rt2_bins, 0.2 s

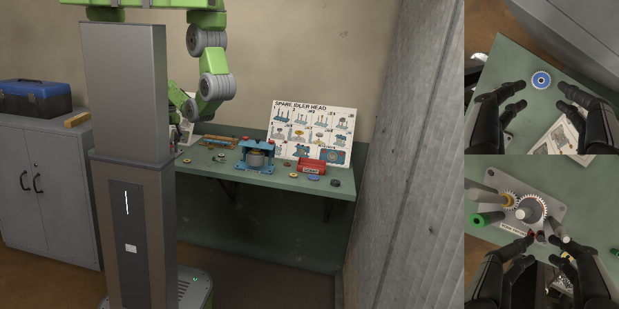R 314 68 87, 0 -1 -100, 44 -90 0, 22, tips 18 -19 147, 18 19 147, -18 19 147, -18 -19 147. L 378 452 90, 0 0 -100, 87 50 0, 50, tips 18 33 146, 18 -33 146, -18 -32 146, -18 33 146. Base. Camera -1030 -613 626, 89 25 -37, 28 -96 4

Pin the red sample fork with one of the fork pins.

0 128 128 123 128 128 129 210 128 128 128 128 128 128 128 128 128 128 128 128 128 128 128 128 128 128 154 128 128 128 128 128 128 128 128 128 128 128 128 128 128 128
